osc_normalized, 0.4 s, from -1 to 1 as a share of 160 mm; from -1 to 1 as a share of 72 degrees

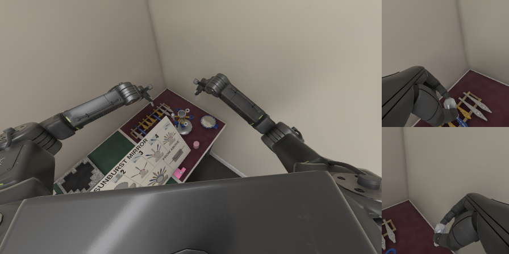R 610 -81 279, 15 46 -88, 96 -29 1, 9, tips 13 23 105, 13 51 106, 6 37 55, -9 35 50, -18 34 45. L 603 175 261, 16 -34 -93, -90 -44 0, 10, tips 13 -20 104, 13 -48 105, 6 -37 56, -8 -35 50, -18 -34 45. Base. Head -5 61. Camera 120 -5 781, 48 -4 -88, -9 -100 0

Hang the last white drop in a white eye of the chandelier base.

[-0.410, 0.215, -0.021, -0.003, -0.015, 0.059, 1.00, 0.003, 0.007, -0.001, 0.000, -0.013, -0.007, 0.000, 0.000, 0.000, 0.000, 0.000, 0.000, 0.000, 0.000, 0.000, -0.002, 0.001, 0.001, 0.000, 0.000, 0.000, 1.00, 0.000, 0.000, 0.000, 0.000, 0.000, 0.000, 0.000, 0.000, 0.000, 0.000, 0.000, 0.000, 0.000, 0.000, 0.000, 0.000, 0.000, 0.000, 0.000, 0.000]
